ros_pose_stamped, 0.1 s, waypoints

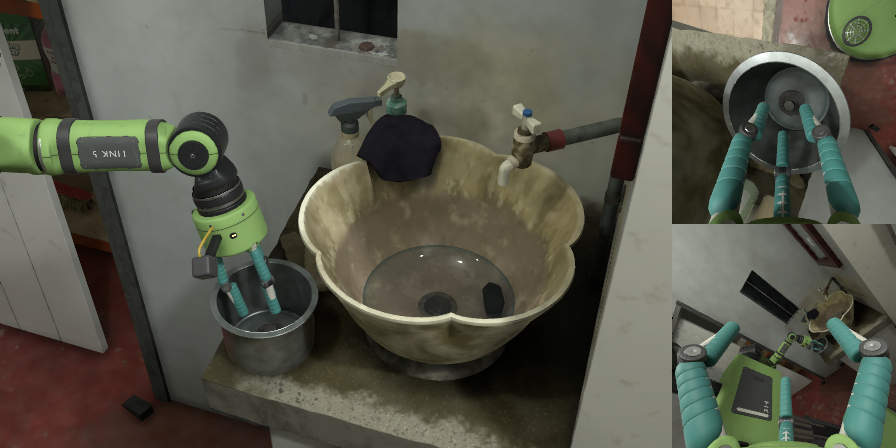R 410 -118 617, 3 100 -7, 94 -5 -32, 102. L 241 424 83, 32 -14 -94, -78 -60 -18, 41. Camera 643 -263 912, -29 69 -67, 93 35 -4
right_pose: {position: {x: 0.4098, y: -0.1184, z: 0.6169}, orientation: {x: -0.601, y: -0.417, z: -0.403, w: 0.550}}
right_gripper: {position: 0.1019}
left_pose: {position: {x: 0.2411, y: 0.4243, z: 0.0829}, orientation: {x: -0.875, y: 0.450, z: -0.179, w: 0.011}}
left_gripper: {position: 0.0415}

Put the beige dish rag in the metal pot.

right_pose: {position: {x: 0.4100, y: -0.1188, z: 0.6174}, orientation: {x: -0.601, y: -0.417, z: -0.403, w: 0.550}}
left_pose: {position: {x: 0.2195, y: 0.4532, z: 0.1322}, orientation: {x: -0.882, y: 0.418, z: -0.218, w: 0.026}}
left_gripper: {position: 0.0501}
